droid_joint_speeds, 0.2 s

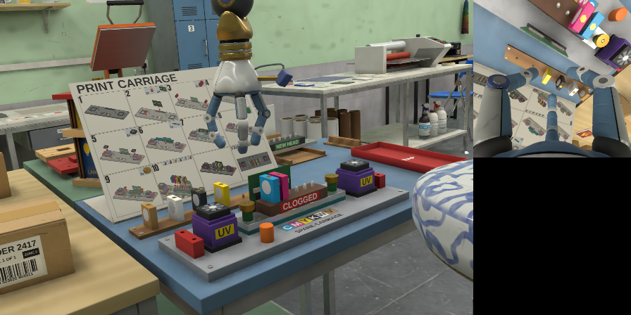R joints -11 31 22 96 -13 54 -53, 495 223 125, 1 2 -100, 0 100 2, 55, tips 0 -34 146, 30 17 146, -33 19 146. Torso joints 517. Base. Camera -181 703 304, 80 -55 -24, -59 -81 -8

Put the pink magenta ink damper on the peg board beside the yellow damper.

[-0.03, -0.51, 0.08, 0.82, 0.09, -0.29, 0.19, 0.63, 0.000, 0.000, 0.000, 0.000, 0.000, 0.000, 0.006, -0.003, 0.000, 0.000, 0.000, 0.000, 0.00]
